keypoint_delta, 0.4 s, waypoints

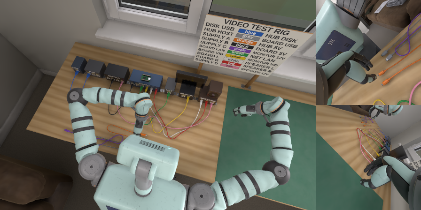R 433 929 321, 2 100 6, -97 0 26, 20, tips 13 23 104, 20 56 105, 6 56 106. L -110 924 228, -1 100 0, 19 0 98, 20, tips 12 -23 104, 20 -56 105, 5 -56 105. Base. Camera 1792, -1 93 38, 100 1 0

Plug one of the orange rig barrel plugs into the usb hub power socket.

R500500500504500499495500501t500499500i500500500m500501500 L505563505503500504499500496t500500500i501499500m500500500 B500500500
